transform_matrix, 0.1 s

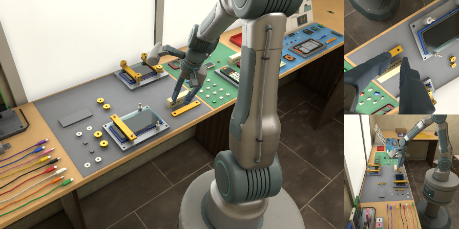R 356 -286 70, 22 10 -97, 91 35 24, 26. Base. Camera 22 474 760, 30 -67 -68, -88 -47 6
matrix: -0.360 0.906 0.223 0.356 0.933 0.346 0.098 -0.286 0.011 0.244 -0.970 0.070; gripper: 0.026
base: 0.000 0.000 0.000

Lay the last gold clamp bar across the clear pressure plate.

matrix: -0.028 0.971 0.237 0.348 1.000 0.026 0.008 -0.302 0.001 0.238 -0.971 0.070
